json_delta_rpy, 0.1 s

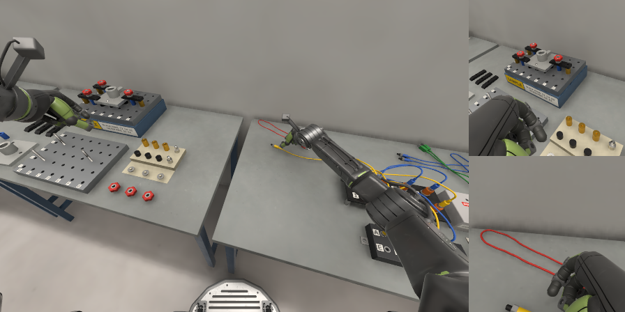R 691 -222 57, 26 39 -88, 83 -55 0, 13, tips 17 27 106, 18 67 108, 6 44 74, -10 40 66, -22 39 60. L 468 361 338, 30 -35 -89, -76 -64 0, 11, tips 17 -28 106, 17 -65 108, 6 -43 74, -10 -40 66, -21 -39 59. Base. Head 0 48. Camera 102 1 619, 67 0 -75, 0 -100 0

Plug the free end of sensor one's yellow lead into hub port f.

{"right": {"position": {"x": 3.5, "y": 3.3, "z": -8.1}, "rotation": {"roll": 0.2, "pitch": 0.0, "yaw": -0.2}}, "left": {"position": {"x": -0.3, "y": -0.3, "z": 0.2}, "grip": 0.12}}
